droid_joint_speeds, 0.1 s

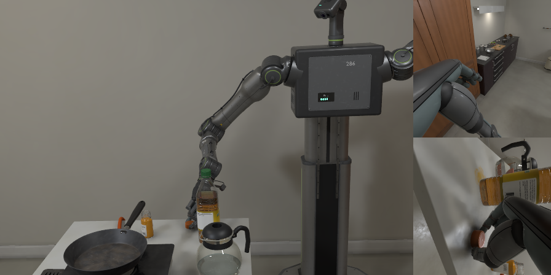R joints -22 44 108 7 -38 -9, 420 -627 868, 22 -60 -77, 94 34 0, 18, tips 18 30 148, 17 80 149, 8 52 78, -12 48 71, -25 48 64. L joints 46 121 138 92 -81 114, 433 414 1534, 49 -24 -84, -62 -77 -15, 114, tips 18 13 147, 25 -124 148, 5 -124 149, -15 -125 145, -33 -123 122. Torso joints 888. Camera 1987 -413 1656, -96 -8 -27, -7 100 -6

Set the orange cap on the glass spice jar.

[-0.02, 0.04, 0.06, 0.01, -0.04, 0.04, 0.98, 0.000, 0.000, 0.000, 0.000, 0.000, 0.000, 0.000, 0.000, 0.000, 0.001, 0.001, -0.010, 0.000, 0.000, 0.000, 0.00, -0.01, 0.00, 0.00, -0.01, 0.00, 0.00, 0.000, 0.000, 0.000, 0.000, 0.000, 0.000, 0.000, 0.000, 0.000, 0.000, 0.000, 0.000, 0.000, 0.000, 0.000, 0.000]
